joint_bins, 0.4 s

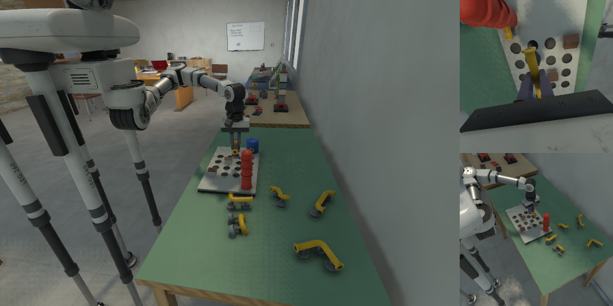R joints -85 103 89 128 79 83 45, 592 125 142, 0 0 -100, -100 -3 0, 15. Torso joints 621. Base. Camera 664 -664 538, -11 87 -47, 99 10 -3

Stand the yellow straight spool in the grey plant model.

134 117 142 77 139 129 186 0 128 128 128 128
